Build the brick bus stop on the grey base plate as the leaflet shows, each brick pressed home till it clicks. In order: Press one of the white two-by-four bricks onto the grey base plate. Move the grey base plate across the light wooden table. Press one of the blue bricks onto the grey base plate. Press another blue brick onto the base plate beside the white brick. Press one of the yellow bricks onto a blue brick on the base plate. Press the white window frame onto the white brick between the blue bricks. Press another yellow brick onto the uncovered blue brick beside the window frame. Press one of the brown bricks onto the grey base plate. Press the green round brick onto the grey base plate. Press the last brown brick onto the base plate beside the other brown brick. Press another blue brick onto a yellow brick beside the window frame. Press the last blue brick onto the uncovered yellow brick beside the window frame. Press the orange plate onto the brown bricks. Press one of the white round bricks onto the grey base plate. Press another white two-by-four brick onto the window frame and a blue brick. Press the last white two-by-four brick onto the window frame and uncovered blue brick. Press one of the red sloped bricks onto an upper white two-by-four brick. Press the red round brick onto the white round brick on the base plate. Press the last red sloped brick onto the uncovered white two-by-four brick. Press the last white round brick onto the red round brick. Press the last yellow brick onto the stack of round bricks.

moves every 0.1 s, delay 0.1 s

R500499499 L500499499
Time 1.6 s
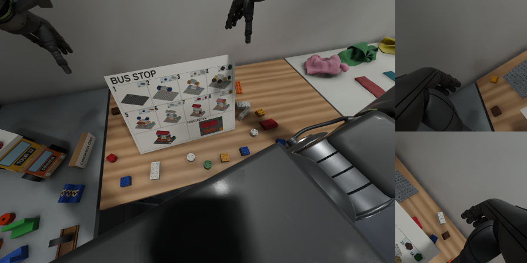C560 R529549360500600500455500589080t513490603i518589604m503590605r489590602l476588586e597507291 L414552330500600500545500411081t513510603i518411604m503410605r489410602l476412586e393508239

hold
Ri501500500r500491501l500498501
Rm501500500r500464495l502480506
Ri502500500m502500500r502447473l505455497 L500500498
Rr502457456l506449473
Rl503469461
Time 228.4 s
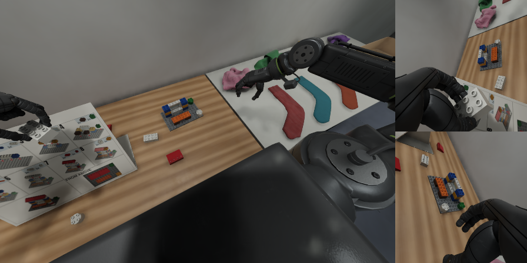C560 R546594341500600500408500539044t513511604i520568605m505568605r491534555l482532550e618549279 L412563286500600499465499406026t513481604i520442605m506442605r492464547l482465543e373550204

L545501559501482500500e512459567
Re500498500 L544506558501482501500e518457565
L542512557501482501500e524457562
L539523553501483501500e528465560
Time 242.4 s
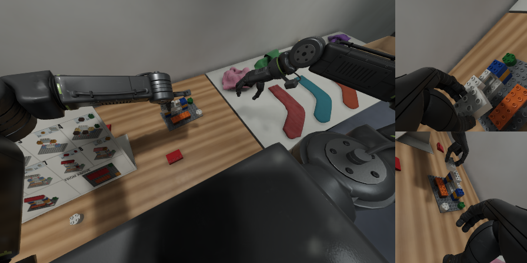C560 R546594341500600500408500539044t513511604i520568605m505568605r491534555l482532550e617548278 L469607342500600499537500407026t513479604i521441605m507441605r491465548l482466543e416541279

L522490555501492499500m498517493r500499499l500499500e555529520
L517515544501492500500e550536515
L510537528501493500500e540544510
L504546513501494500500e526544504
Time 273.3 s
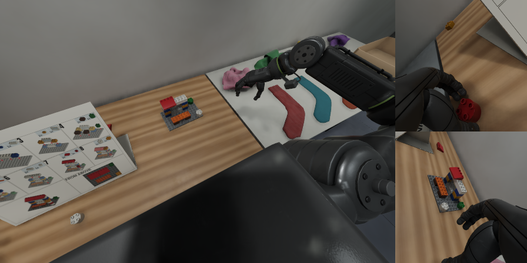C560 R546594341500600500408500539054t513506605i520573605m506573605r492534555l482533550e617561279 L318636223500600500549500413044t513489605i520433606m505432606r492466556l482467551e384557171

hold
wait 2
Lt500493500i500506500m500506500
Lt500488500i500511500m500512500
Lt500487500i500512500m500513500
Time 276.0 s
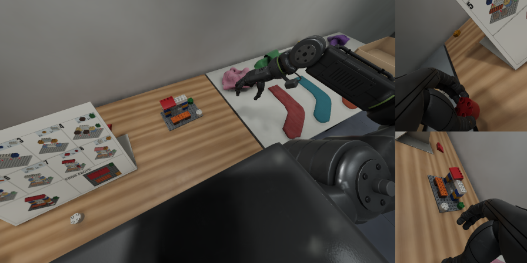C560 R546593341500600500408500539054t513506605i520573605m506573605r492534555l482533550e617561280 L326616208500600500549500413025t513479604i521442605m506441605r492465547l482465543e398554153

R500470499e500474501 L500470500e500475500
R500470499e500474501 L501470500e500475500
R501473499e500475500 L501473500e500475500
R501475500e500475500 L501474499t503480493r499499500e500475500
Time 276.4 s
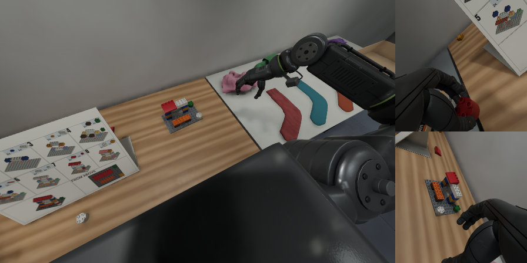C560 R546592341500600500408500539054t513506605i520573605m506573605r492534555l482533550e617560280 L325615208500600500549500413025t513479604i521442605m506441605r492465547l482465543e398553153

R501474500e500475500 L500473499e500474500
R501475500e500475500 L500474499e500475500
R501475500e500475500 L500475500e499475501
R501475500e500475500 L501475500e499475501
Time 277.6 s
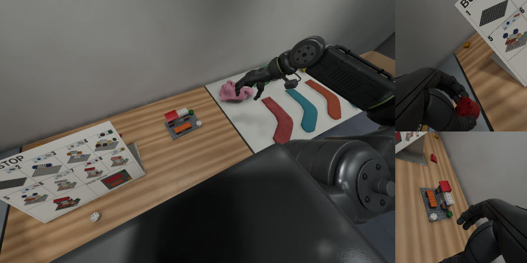C560 R546594341500600500408500539054t513506605i520573605m506573605r492534555l482533550e617561280 L326617208500600500549500413025t514479604i521442605m506441605r491464547l482465543e398554153

B503509478
B506515463
B508521450
B510525440
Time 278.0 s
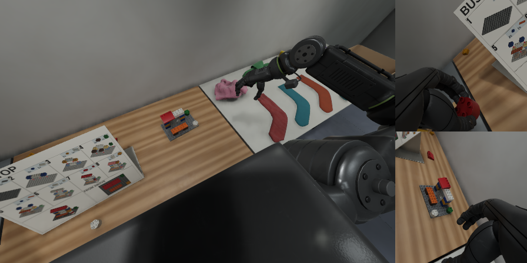C560 R546594341500600500408500539054t513506605i520573605m506573605r492534555l482533550e616562280 L325616208499600500549501413025t514479604i521442605m506441605r491464547l482465543e397554153

B511528433
B512529428
B512530426
B512530426
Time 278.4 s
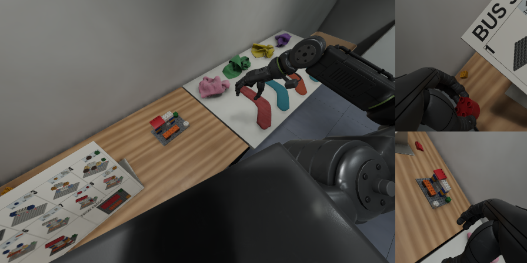C560 R546593341500600500408500539054t513506605i520573605m506573605r492534555l482533550e617562283 L326617208500600500549500413025t514479604i521442605m506441605r491464547l482465543e402554151

B511529430
B510526437
B509522446
B507517457
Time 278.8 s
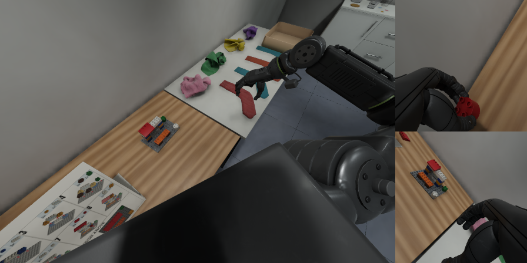C560 R547593341500600500408500539054t513506605i520573605m506573605r492534555l482533550e618562282 L326617208500600500549500413025t514479604i521442605m506441605r491464547l482465543e402554152

B504512471
B502506485
L502498499500500500500
hold
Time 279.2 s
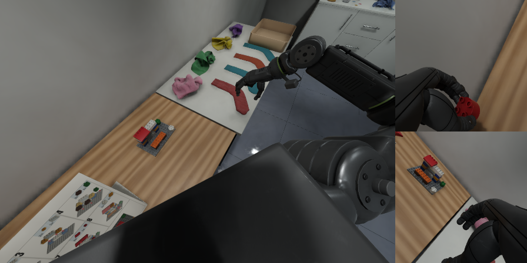C560 R547593341500600500408500539054t513506605i520573605m506573605r492534555l482533550e618562280 L326617208500600500549500413025t514479604i521442605m506441605r491464547l482465543e399554153

hold
hold
hold
L506496507500502500500
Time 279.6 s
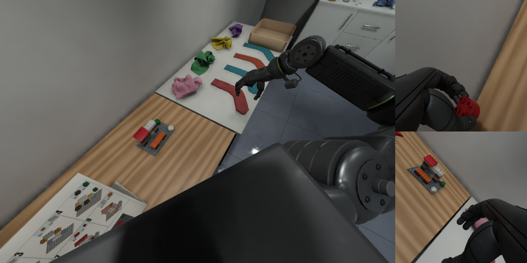C560 R546594341500600500408500539054t513506605i520573605m506573605r492534555l482533550e617561279 L325616208500600500549500413025t514479604i521442605m506441605r491464547l482465543e398554153

L513492516500505500500
L525491530500509500500
L533493541500512500500
L540496551500514500500
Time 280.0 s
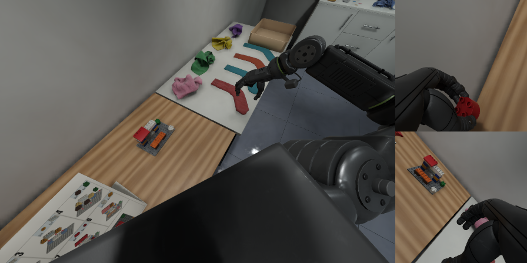C560 R546593341500600500408500539054t513506605i520573605m506573605r492534555l482533550e617562280 L330615213500600500544500410025t514479604i521442605m506441605r491464547l482465543e398553153

L545498555500515500500
L547499558501515500500
L548499559501516499500
L548499559501516499500
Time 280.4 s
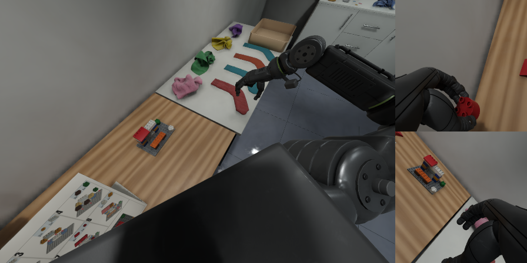C560 R546593341500600500408500539054t513506605i520573605m506573605r492534555l482533550e617561279 L341614228500600500531500405025t514479604i521442605m506441605r491464547l482465543e397551155

L548499559500516499500e479501522
L548500559500516500500e478502526
L548500559500516500500e476503531
L547499559501516500500e475503536
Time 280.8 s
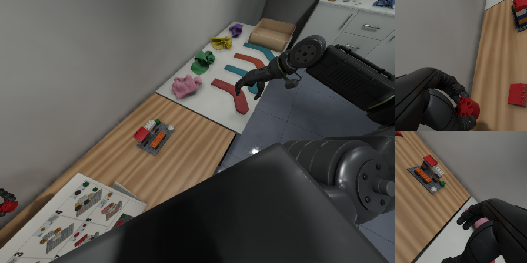C560 R546593341500600500408500539054t513506605i520573605m506573605r492534555l482533550e617561279 L356614247500600499514499401025t514479604i521442605m506441605r491464547l482465543e391550161

L547499559501516500500e474504540
L548499559501516500500
L548499559501516500500
L548499559501516499500
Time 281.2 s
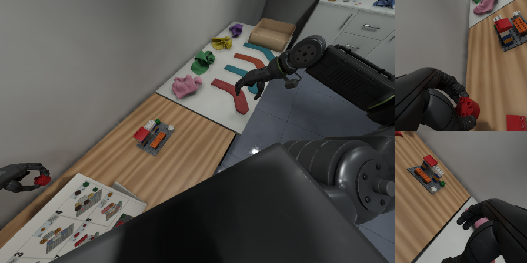C560 R546593341500600500408500539054t513506605i520573605m506573605r492534555l482533550e617561279 L373614268500600500494500400025t514479604i521442605m506441605r491464547l482465543e383551173

L548499559501516499500
L548499558501516500500e482504563
L548500558500516500500e486504566
L547499558500516500500e490501569
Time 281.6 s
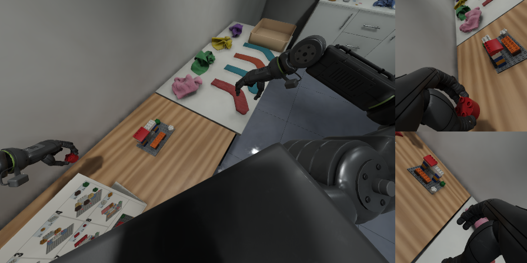C560 R546593341500600500408500539054t513506605i520573606m506573605r492534555l482533550e617562279 L388614287500600500477500403025t514479604i521442605m506441605r491464547l482465543e376553191

L548499558501516500500
L548499558501515500500
L548500558501515500500
L549504556501515500500
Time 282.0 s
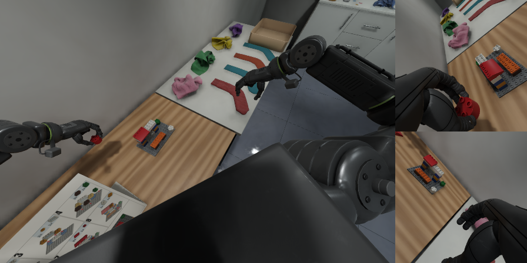C560 R546593341500600500408500539054t513506605i520573605m506573605r492534555l482533550e617562279 L402614306500600499460500408025t514479604i521442605m506441605r491464547l482465543e373554212

L552509552501516500500
L554518546501516500500e521511566
L556526539501516500500
L557532533501516500500t501480494m499510496
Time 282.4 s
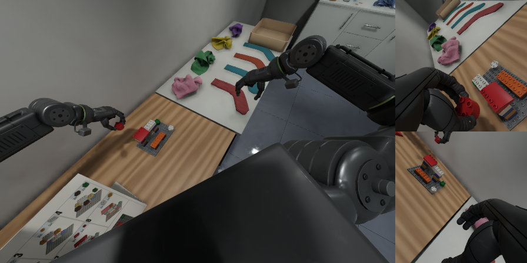C560 R546593341500600500408500539054t513506605i520573606m506573605r492534555l482533550e617562279 L418618323500600499445499417025t514479604i521442605m506441605r491464547l482465543e377557234

L558536529501516500500
L558539527501516500500
L558540526501516500500
L558540526501515500500e545529545
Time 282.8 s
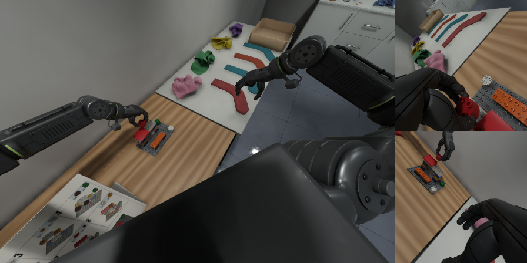C560 R546594341500600500408500539054t513506605i520573605m506573605r492534555l482533550e617562278 L437629333500600499431499428025t513479604i521442605m505442605r491464547l482465543e386564251

L557540526501515500500e550530542
L553540524501515500500e553532537
L546541520501514500500e553533530
L534538514501511500500e545530520
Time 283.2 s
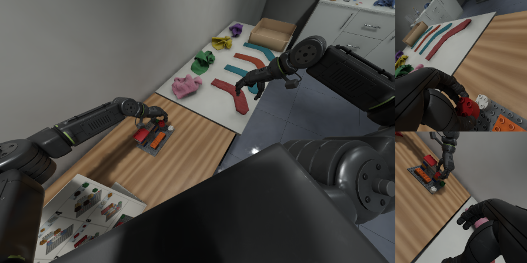C560 R546594341500600500408500539054t513506605i520573605m506573605r492534555l482533550e617562278 L452640340500600499421499439025t513479604i521442605m505442605r491464547l482465543e401573265

L520534507501507500500e534524512
L509523503
hold
hold
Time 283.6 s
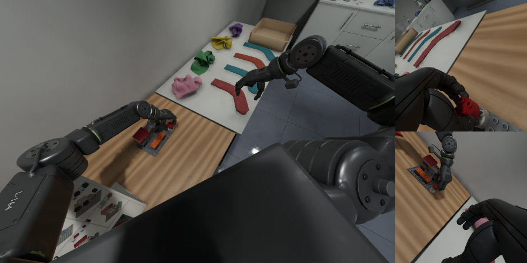C560 R546594340500600500408500539054t513506605i520573605m506573605r492534555l482533550e617562278 L461651344500600500415500447025t513479604i521442605m505442605r491464547l482465543e413581270

L500501498
hold
hold
hold
hold
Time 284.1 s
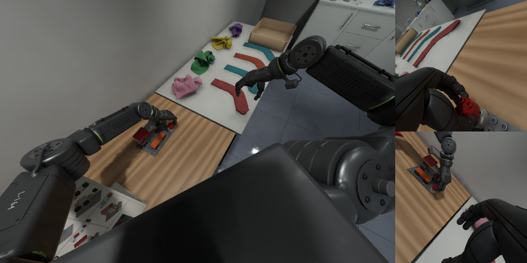C560 R546594341500600500408500539054t513506605i520573605m506573605r492534555l482533550e617562278 L461652344500600500415500447025t513479604i521442605m505442605r491464547l482465543e413582270

L499499498
L498499498
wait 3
L498501499499501499500
L497503499499502499500
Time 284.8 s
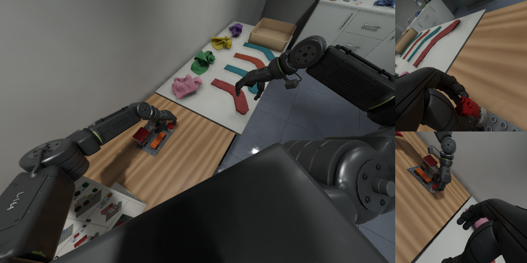C560 R546594341500600500408500539054t513506605i520573605m506573605r492534555l482533550e617562278 L461652344500600500415500447025t513479604i521442605m505442605r491464547l482465543e413582270

L497504499499502499500
L498504499
hold
L500503499
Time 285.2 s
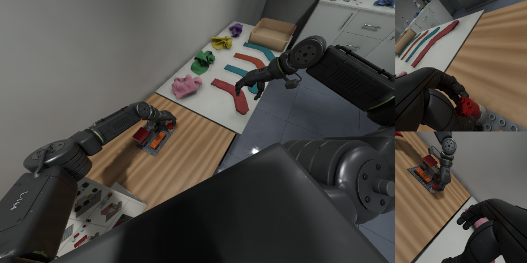C560 R546594341500600500408500539054t513506605i520573605m506573605r492534555l482533550e617562278 L460654344501600499414500449025t513479604i521442605m505442605r491464547l482465543e414583270

L500503499
L500505499
hold
L499503498
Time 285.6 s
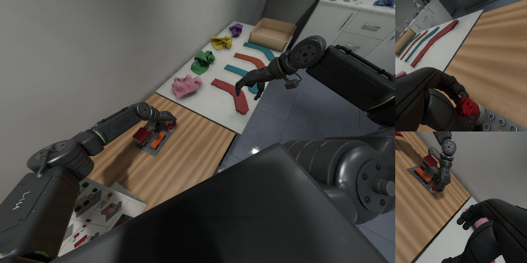C560 R546594341500600500408500539054t513506605i520573605m506573605r492534555l482533550e617562278 L460655344501600499414500449025t513479604i520442605m505442605r491464547l482465543e415584270

hold
hold
L499506498t502471489i497514496m500513495
L499509498t502468487i497516495m500515494
L499509498t503467486i497517495m500516494
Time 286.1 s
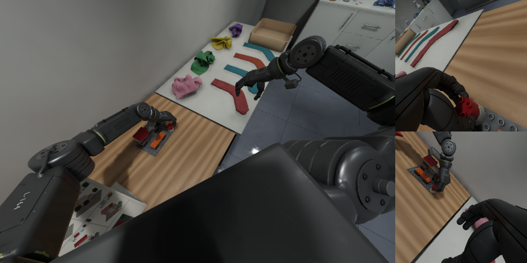C560 R546594341500600500408500539054t513506605i520573605m506573605r492534555l482533550e617562279 L460655344501600499414500449024t513479604i520442605m505442605r491464547l482465543e415584270

L499508499i498517495
hold
hold
hold
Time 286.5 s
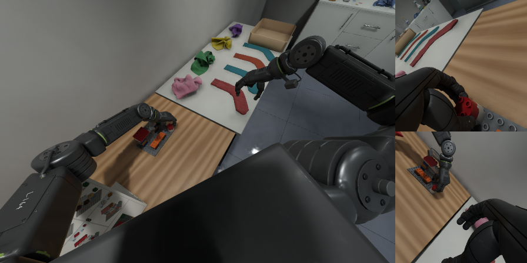C560 R546594341500600500408500539054t513506605i520573605m506573605r492534555l482533550e616562279 L460656345501600499414500448024t513479604i520442605m505442604r491464547l482465543e416585271

L499503498t502474491i498513496m500512496
L499500498t500491498i499504499m500504499
L499499498t500501500i500499500m500499500
Lt500501500i500499500m500499500
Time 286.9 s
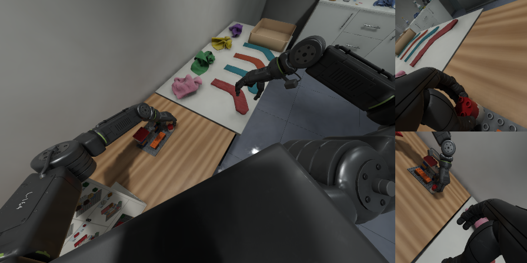C560 R546594341500600500408500539054t513506605i520573605m506573605r492534555l482533550e616561279 L460656345501600499414500448025t513479604i519442605m506442605r491464547l482465543e416585270

Lt500501500i500499500m500499500
L499497498t500502500i500498500m500498500
L500488498t500507500i500494500m500495500r500501501l500500501
L500475499500502500500t500511500i500489500m500488500r500502503l501502502
